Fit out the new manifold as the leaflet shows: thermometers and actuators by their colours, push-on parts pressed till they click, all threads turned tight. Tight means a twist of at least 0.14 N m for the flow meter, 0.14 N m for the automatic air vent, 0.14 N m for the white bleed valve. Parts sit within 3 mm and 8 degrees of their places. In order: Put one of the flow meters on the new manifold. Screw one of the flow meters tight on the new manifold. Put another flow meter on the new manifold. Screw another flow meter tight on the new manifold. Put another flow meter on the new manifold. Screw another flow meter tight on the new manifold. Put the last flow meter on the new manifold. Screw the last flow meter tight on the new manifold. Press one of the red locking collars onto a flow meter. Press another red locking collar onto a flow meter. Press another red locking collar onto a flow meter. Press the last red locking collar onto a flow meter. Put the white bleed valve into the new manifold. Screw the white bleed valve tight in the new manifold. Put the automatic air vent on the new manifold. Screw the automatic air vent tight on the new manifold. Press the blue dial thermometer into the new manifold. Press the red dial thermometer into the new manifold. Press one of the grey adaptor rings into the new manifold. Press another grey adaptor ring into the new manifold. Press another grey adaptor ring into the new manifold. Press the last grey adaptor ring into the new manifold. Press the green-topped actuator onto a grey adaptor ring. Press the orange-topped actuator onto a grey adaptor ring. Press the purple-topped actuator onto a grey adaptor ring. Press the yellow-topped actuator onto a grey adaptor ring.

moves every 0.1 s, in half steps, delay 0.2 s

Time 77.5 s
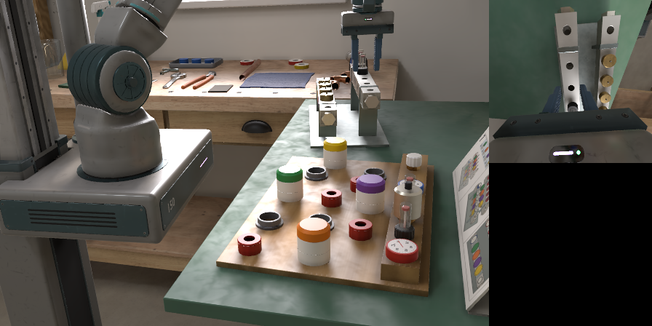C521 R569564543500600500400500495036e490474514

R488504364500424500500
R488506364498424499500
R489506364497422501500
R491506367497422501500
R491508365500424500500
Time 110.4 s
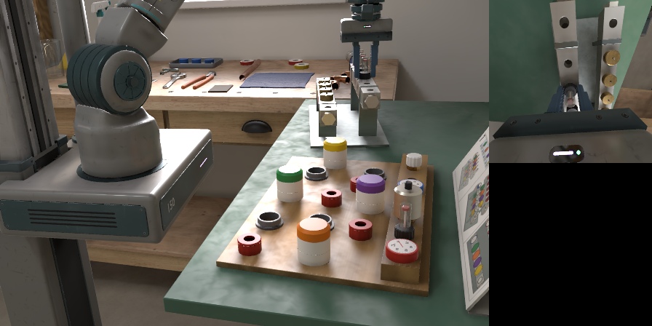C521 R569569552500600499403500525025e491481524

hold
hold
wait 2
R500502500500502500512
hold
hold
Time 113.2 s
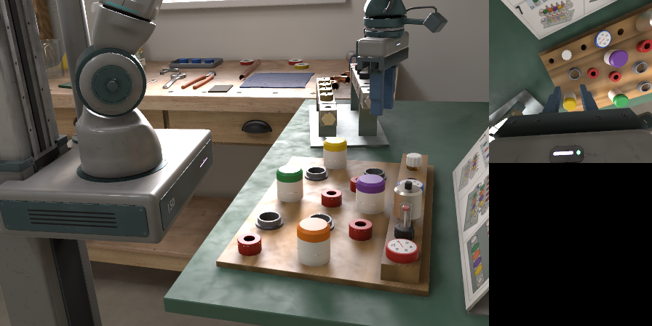C521 R559567466500600500451500413037e486460479

R484510367498432499500
R484512369498432499500e513510445
R484512369498434499500e516514444
R485514369500434500500
R485514376500438500500
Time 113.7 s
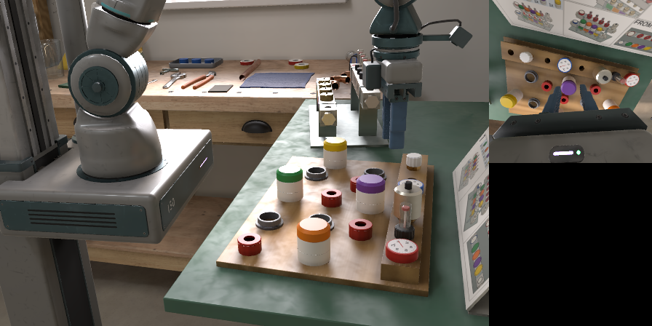C521 R555570431501600500509500400037e489462464

R487514387498444499500
R490516418498458499500
R495514448498474499500
R498508478500488500500
hold
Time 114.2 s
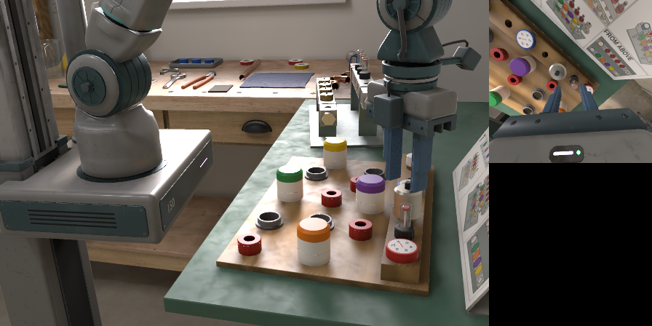C521 R552574406500600500549500413037e492467450

hold
R500500500498500499500
hold
hold
hold
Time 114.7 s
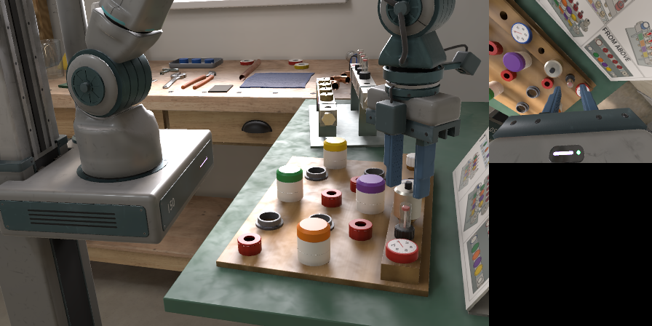C521 R552574405501600500551499414037e492467449

R500516500
R500536500
R500560500
R500572500
R500564500
R500544500
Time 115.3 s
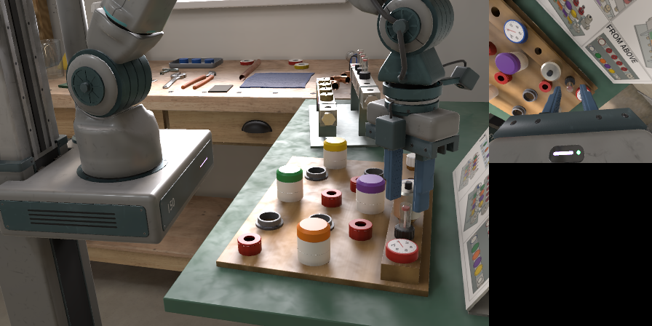C521 R552583405500600500551500414037e497471447

R500520500500500500500
hold
hold
hold
R500500500500500500463
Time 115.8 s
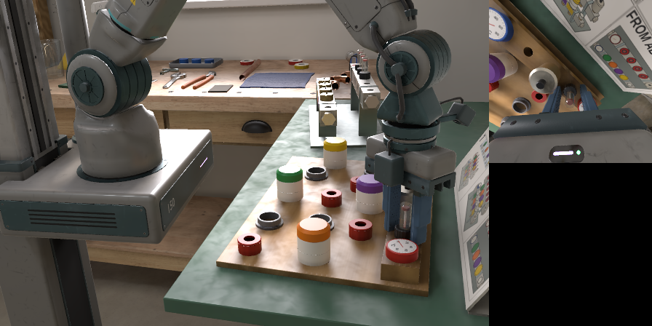C521 R552591405500600500551500414037e499474445

hold
hold
hold
R500492500
R500478500
R500458500
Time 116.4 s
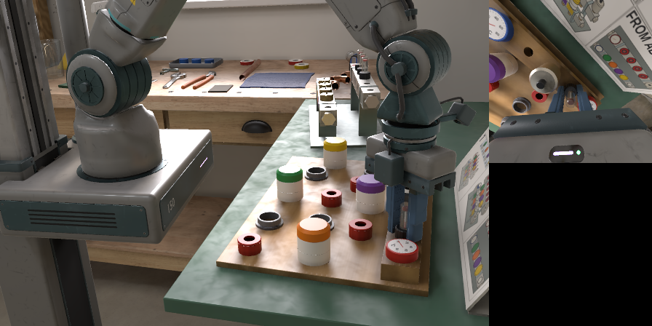C521 R552591405500600500551500414023e499473445

R500436500
R502420516500494500500
R505412543500486500500
R508422578500474500500
R512440606499466502500
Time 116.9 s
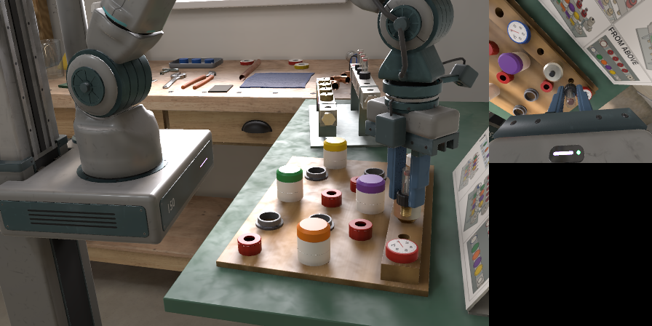C521 R552574409501600500555500416023e491466450

R515456624499460502500
R516468631500458500500
R516476633500456500500
R516480633502456501500
R518484634502456501500
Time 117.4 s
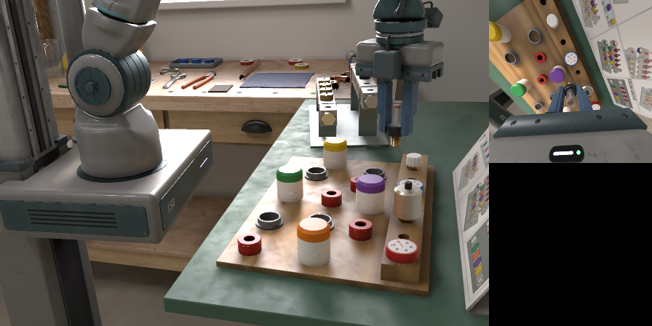C521 R556563440500600499580499440023e483459462

R516488633502456501500e499496540
R516490633500456500500
R518492634500456500500
R518494634500456500500
R516496633502456501500
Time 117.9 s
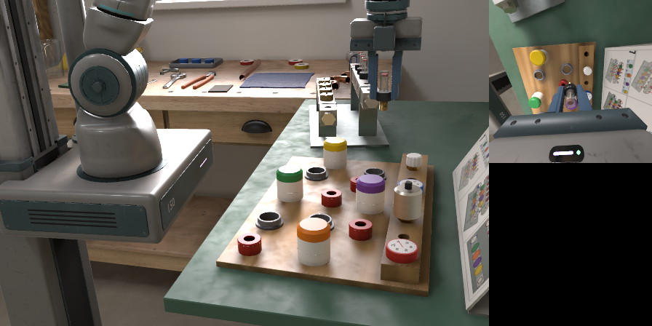C521 R560559475500600499597500476023e483458472

R516498633500456500500
R516500633500456500500
R517502636502456501500
R518504634503456499500
R515506629501458498500
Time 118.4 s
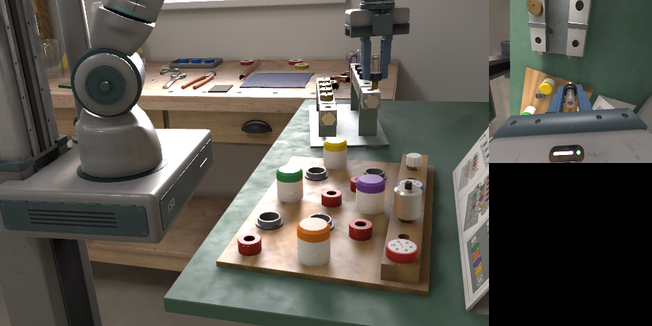C521 R564559510500600499599501516023e490463482

R514508622501460498500
R511510601500466500500
R509512568502478501500
R504510534502488501500
R502504512
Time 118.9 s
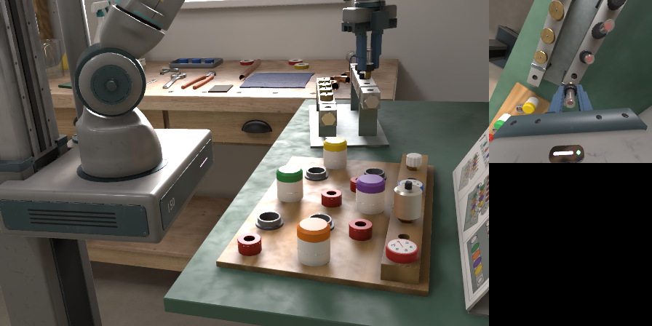C521 R567562538500600499589501546023e499471492

R501500503
R500500500
hold
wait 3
R499508497
R499516497
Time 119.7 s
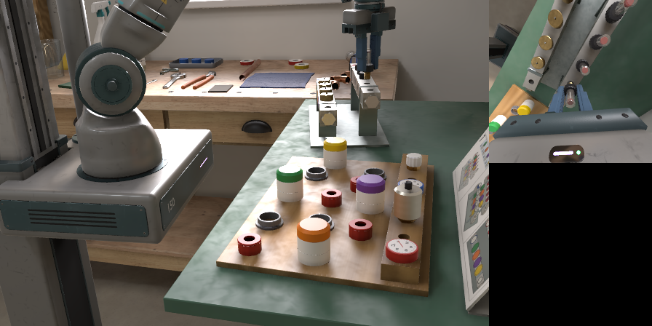C521 R568562540500600500588500548023e500472493

R499522497498500499500
R500522500
R500520500
R500516500
R500508500
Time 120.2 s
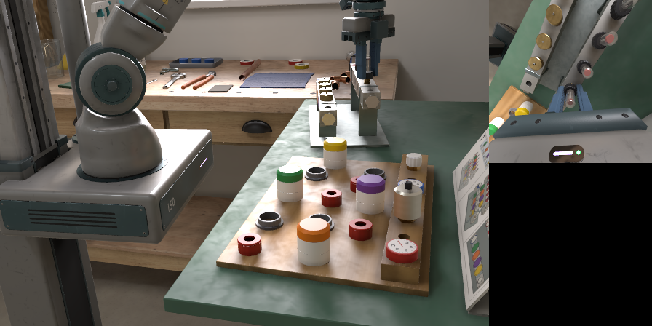C521 R567567540500600499588500548023e501473494

hold
R500504500
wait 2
R500504500500524500500
R500504500500550500500
R500504500500580500500
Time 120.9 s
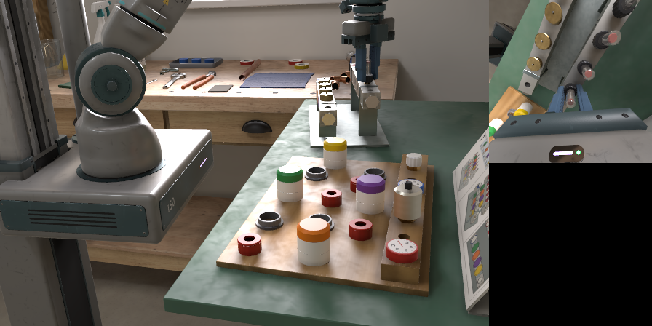C521 R567568539500600499590500543023e501473494

R500504500500602500500
R500504500500614500500e483496532
R500504500500616500500
R500504500500618500500
R500504500500618500500
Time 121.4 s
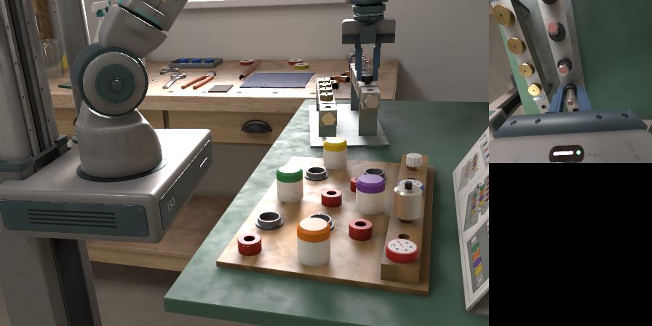C521 R567568539500600499591500459023e498472500

R500504500500616500500
R500504500500616500500
R501504498500618500500
R501504498500618500500
R501504498500618500500
